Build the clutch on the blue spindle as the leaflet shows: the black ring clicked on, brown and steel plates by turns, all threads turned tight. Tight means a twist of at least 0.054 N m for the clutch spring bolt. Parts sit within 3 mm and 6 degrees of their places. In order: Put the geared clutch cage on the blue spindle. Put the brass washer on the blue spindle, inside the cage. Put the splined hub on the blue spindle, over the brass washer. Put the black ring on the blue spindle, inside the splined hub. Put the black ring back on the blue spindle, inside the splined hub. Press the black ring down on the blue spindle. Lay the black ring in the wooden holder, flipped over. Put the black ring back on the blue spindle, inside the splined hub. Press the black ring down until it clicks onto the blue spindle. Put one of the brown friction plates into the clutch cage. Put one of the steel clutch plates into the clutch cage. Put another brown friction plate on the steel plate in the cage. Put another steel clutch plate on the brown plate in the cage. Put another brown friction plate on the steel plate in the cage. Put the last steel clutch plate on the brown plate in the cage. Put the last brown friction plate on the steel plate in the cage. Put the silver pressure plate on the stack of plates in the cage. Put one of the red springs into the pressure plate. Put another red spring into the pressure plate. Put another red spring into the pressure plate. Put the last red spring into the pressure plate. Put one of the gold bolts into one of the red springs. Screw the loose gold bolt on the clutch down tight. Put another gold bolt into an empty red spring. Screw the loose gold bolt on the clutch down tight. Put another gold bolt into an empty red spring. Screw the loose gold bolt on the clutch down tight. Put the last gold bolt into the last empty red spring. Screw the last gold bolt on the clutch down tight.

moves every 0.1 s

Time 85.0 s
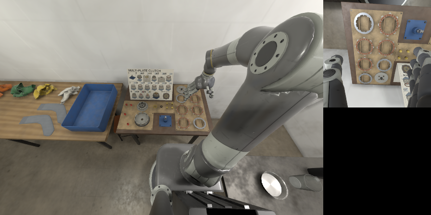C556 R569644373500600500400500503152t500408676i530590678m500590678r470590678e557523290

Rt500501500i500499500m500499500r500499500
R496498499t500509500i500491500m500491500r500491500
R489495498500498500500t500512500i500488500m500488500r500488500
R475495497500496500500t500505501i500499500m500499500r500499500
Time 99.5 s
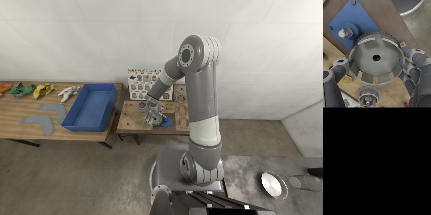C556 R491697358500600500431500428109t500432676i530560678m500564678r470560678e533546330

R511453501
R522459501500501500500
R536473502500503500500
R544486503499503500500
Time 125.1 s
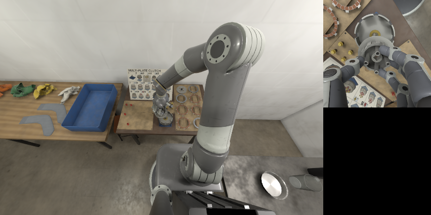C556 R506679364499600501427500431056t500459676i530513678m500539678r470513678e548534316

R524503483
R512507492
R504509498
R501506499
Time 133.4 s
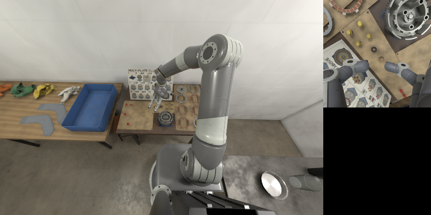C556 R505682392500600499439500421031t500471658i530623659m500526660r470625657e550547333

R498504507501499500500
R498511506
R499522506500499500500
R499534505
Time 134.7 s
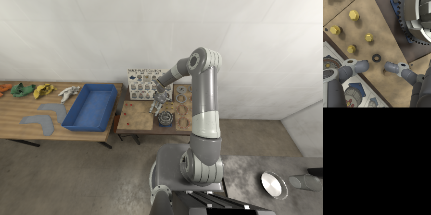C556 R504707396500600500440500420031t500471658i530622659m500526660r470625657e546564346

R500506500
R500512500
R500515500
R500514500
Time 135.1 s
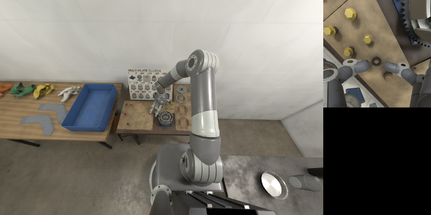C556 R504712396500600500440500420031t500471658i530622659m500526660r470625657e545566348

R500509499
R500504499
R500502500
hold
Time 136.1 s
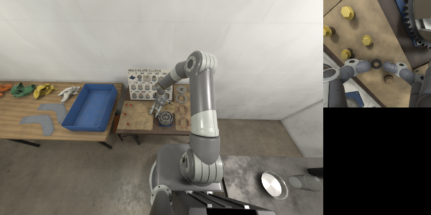C556 R504714396500600500440500420023t500475658i530621660m500522660r470625657e544568349

Rt500503500m500495500
Rt500503499m500495500
Rt500500499m500499500
Rt500500499i500503497m500498499r500499501
R500499500t500502498i500499501m500496497r500495504
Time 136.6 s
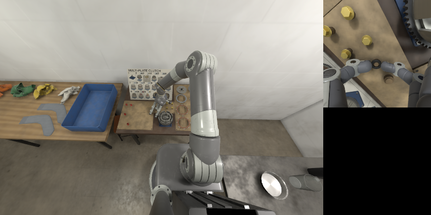C556 R504714396500600500440500420018t500477658i530620661m500518660r470624657e544568349

R500493499t500502499i500495504r500491507
R501484496500502500500t500503499i500494505m500496498r500492506
R503470488500509500500i500494505m500496499r500492506
R506459477500518500500i500495504r500492506
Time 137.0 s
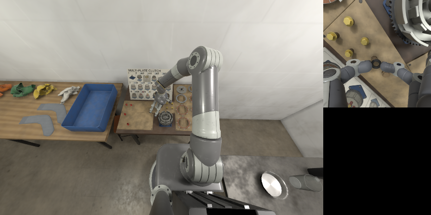C556 R505704392500600500433500426016t500477658i530614666m500517659r470614665e545562344

R509455463500528500500t500503499r500492505
R512456453500535500500r500492505
R514463448499539500500r500493504
R514472447499541500500t500504499r500493504
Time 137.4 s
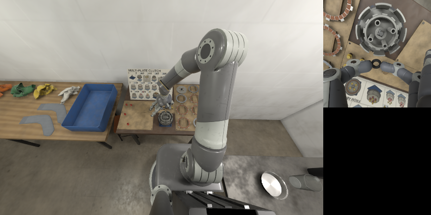C556 R510687371500600501404500472016t500478658i530612668m500517660r470605671e545540325

R511486457499534500500
R507498470498523500500
R503506484498513500500
R502510494
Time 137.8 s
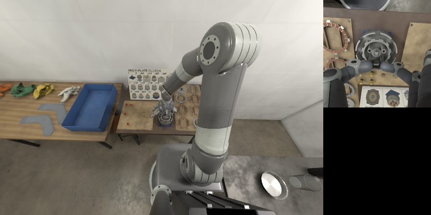C556 R513686360500600501400500503016t500478658i530612668m500517660r470601673e542533315

R501508498
hold
R500500500
hold
hold
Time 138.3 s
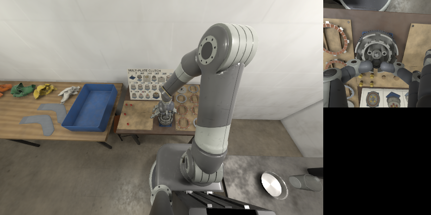C556 R513688360500600500400500503016t500478658i530612668m500517660r470601673e542534317

R500504500
R500509499
R500513500
R500515500
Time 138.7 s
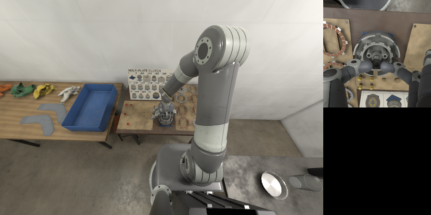C556 R513692359500600500400500503016t500478658i530612668m500517660r470601673e541536320

R499515500
R500513500
R500509500
R500506500
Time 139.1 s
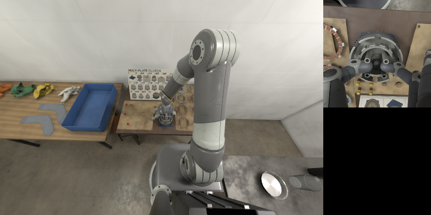C556 R513697359500600500400500502016t500478658i530612668m500517660r470601673e539539324

R500504500
R500503500
hold
hold
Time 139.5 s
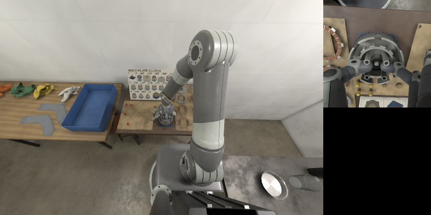C556 R513698359500600500400500503016t500478658i530612668m500517660r470601673e539540325

Rt500503498i500499500r500499500
Rt500501499m500498499
Rt500499500i500501500m500501500r500501500
Rt500498500m500502500r500501500
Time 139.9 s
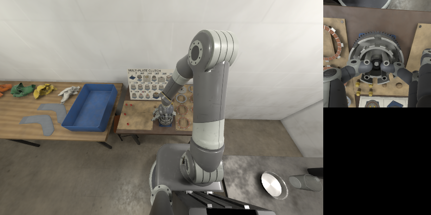C556 R513698359500600500400500503016t500478658i530608670m500517660r470601673e539540325

Rt500496500m500504500
hold
Ri500501500
Rt500500499i500506495m500502500r500510494
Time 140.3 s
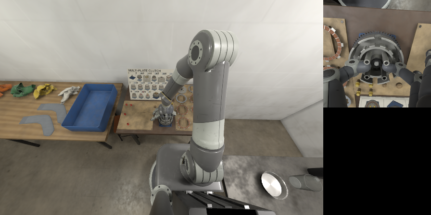C556 R513698359500600500400500503023t500474658i530613667m500521660r470601673e539540325

Rt500501500i500509493r500516490
R500498500i500510492r500516489
R500496500r500513490
R501495499r500509493
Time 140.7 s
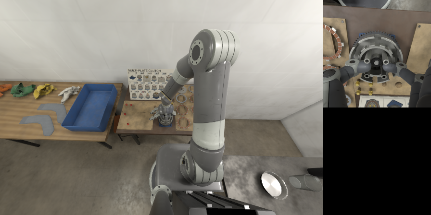C556 R513697359500600500400500502024t500475658i530621660m500522660r470620661e539540324

R501495499i500504496r500506495
R500496500
hold
Ri500504496r500503497
Ri500503497
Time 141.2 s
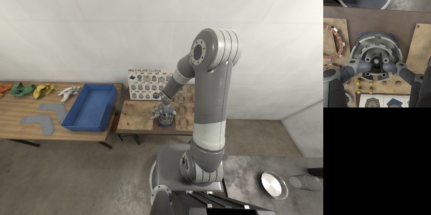C556 R513696359500600500400500503024t500475658i530620661m500522660r470621660e539539323

Rt500503500i500504496m500498500r500504496
Rt500502499m500497499r500503497
Rt500508496i500502498m500487494r500501499
Rt500515491i500499501m500476486r500498502
Rt500520489i500495504m500472482r500495504
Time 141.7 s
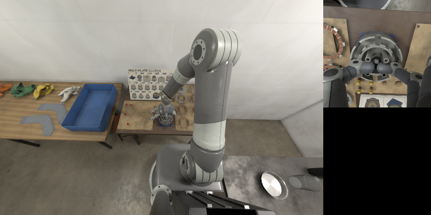C556 R513696359500600500400500503000t500485653i530618663m500505652r470619662e539539323

Rt500515493i500494505m500481490r500493506
Rt500495505i500506495m500512509r500505496
R500501500t500493505i500507494m500512508r500510491
R500503500i500509492m500512506
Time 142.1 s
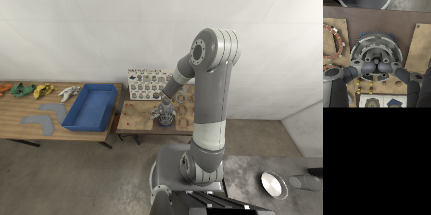C556 R513696359500600500400500502008t500483657i530621661m500514659r470620661e539539323

R500504500t500495502r500505496
R500505500r500505496
R501505500m500500501
R501505500t500499501
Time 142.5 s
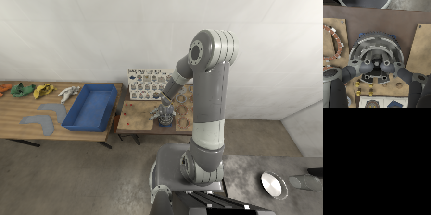C556 R513698359500600500400500503014t500480657i530624657m500518660r470624658e539540325

R500505500m500499500
R500506500
R500507500
R499508500t500499502m500497499r500501499
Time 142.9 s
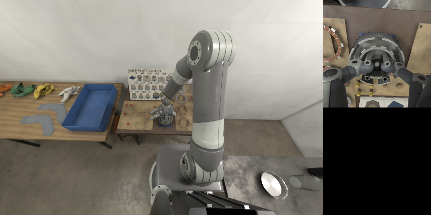C556 R513699360500600500400500503015t500480656i530625657m500518660r470623658e538541326

R499508500t500501501i500496503m500494498r500499501
R500508500i500493506r500498502
R500509500t500502501r500497502
Ri500495504
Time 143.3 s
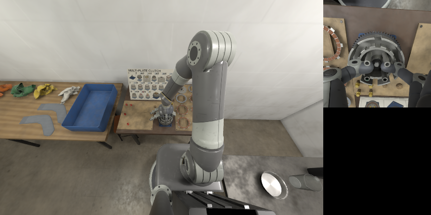C556 R513699360500600500400500503014t500480655i530619662m500518659r470620661e538541326

Ri500496503m500494498r500498501
Rt500502501i500496503m500493498r500495504
Rt500503501m500492498r500494505
R500509500i500497502r500494504
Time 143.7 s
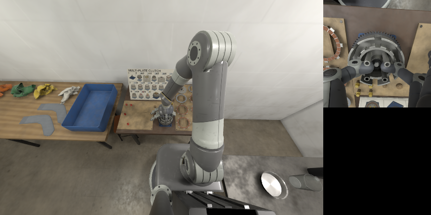C556 R512699360500600500400500503013t500481654i530614665m500518658r470615665e538541326

R500510500t500503501i500497502m500491497r500496503
R500512500t500504501i500497502m500490497r500497502
R500513500i500497502r500498502
Ri500497502m500489497r500497502
R501513500
Rt500505500i500497502m500488496
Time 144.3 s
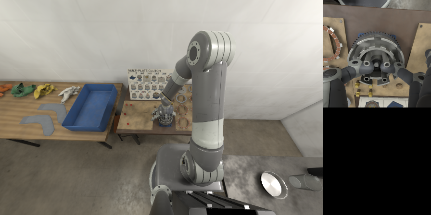C556 R512699360500600501400500503012t500481654i530610668m500517658r470609669e538541327

Ri500497502m500487495r500498501
Rt500506500i500496502m500486495r500497502
Ri500496502r500496502
R501514500t500507500i500496502m500485494r500496502
R501515500i500497502m500484494r500496502
R501516500t500507499i500497502m500484493r500497502
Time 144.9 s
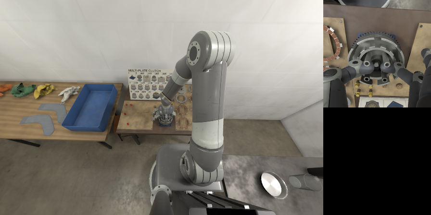C556 R512699360500600501400500503012t500482654i530603672m500517658r470604672e538541327

R501517500t500508499i500496502m500483493r500496502
R501518500i500496502r500496502
Ri500496502m500482492r500496502
Rt500508499i500496502m500481492r500496502
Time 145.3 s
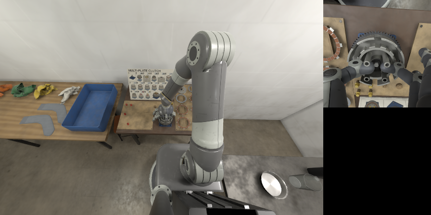C556 R512700360500600501400500502011t500482653i530599674m500517657r470599674e537541327

hold
hold
R501517500i500498501r500498501
R501513500
R501509499
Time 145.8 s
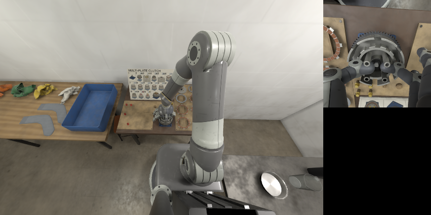C556 R512699360499600501400499502011t500483653i530596675m500517658r470596676e538541327

R501504499
R502499499t500504501m500485493
R504496499t500500502i500499501m500490495r500499501
R505494500t500495504i500492503m500496498r500492503
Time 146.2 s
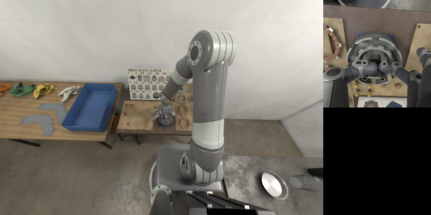C556 R512698359500600500400500502001t500489653i530596676m500513659r470596676e539540325

R504494500500501500500t500492505i500522487m500504501r500521487
R503496500t500491505m500506502
Rt500492504m500506503
Rt500494503i500514489r500513490
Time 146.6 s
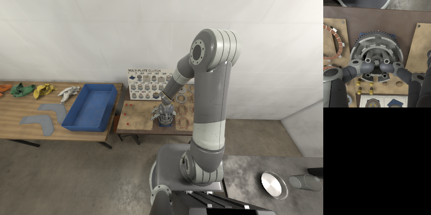C556 R513697359500600500400500503013t500480658i530615665m500516660r470614665e539539324

Ri500509492r500509493
R500499500
R500495500t500501499r500504497
R500491500t500503499
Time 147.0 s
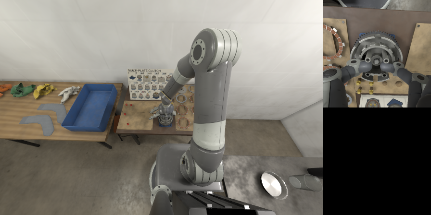C556 R513696359500600500400500503016t500477660i530624657m500517660r470623658e540539323

R500486500
R500481500t500503499
R501479500
R500480499
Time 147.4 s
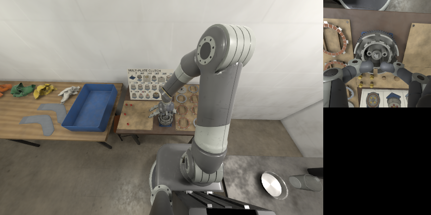C556 R513688359500600500400500503013t500480658i530624657m500517660r470624657e542534317

R500483500
R500487500
R500494500
hold
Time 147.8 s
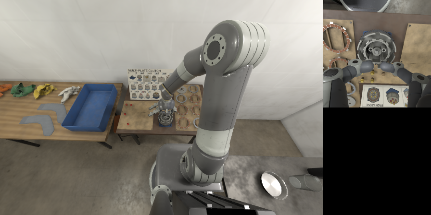C556 R513682359500600500400500503013t500481658i530624657m500517660r470624657e543531312

hold
hold
Rt500499501m500501501
Rt500488511m500512510
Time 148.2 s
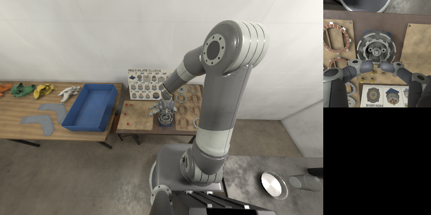C556 R513682359500600500400500503014t500480659i530624657m500517661r470624657e543532312

Rt500465521m500537520
Rt500443519m500558518
Rt500439507m500554507
Rm500539498
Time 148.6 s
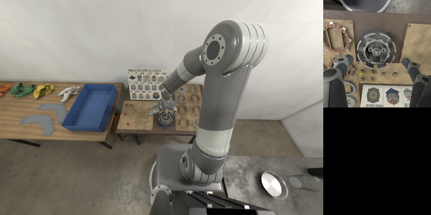C556 R513682359500600500400500503131t500422680i530624657m500577681r470624657e543532312

Rt500476495
Rt500491497
hold
Rt500505500m500495500
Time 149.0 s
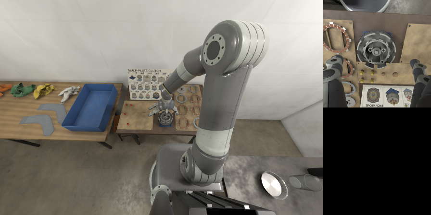C556 R513682359500600500400500503152t500409676i530624657m500590678r470624657e543532312

R500500500502501500500t500511500m500488500
R500500500505503500500t500511499
R500501499508506499500t500509499m500490499
R501501498510508499500t500507499m500490499
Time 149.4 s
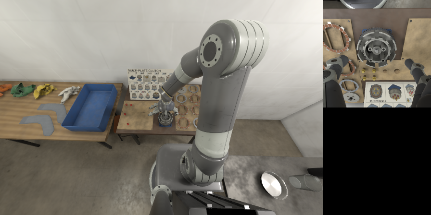C556 R513683359501600509400500510131t500421676i530624657m500575678r470624657e540530310

R500501498511508498500t500507500m500489500
R499501498511508498500t500507500m500488500e476495485
R499501498510507498500t500507500m500488500
R500501499508506498500t500507500m500488500e477498488
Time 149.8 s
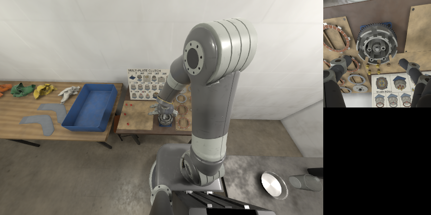C556 R513683359505597524402500521108t500429676i530624657m500561678r470624657e530528303

R499501499507506498500t500507500m500488500
R500501499507506498500t500508499m500489500e475501488
R499500499508506498500t500509500m500495500
R499500499508506498500t500510500m500496500e473503487
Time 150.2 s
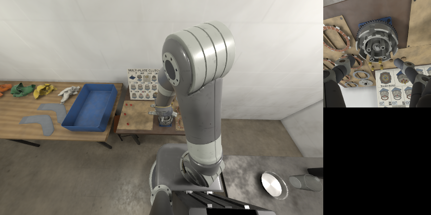C556 R513683359510594533405500530089t500438676i530624657m500550678r470624657e520528298

R499500499508506497500t500510500
R500502499509507496500t500510500
R499502499511509495500t500498500m500498500
R497502499512510495500t500508500i500498502m500482498r500497503
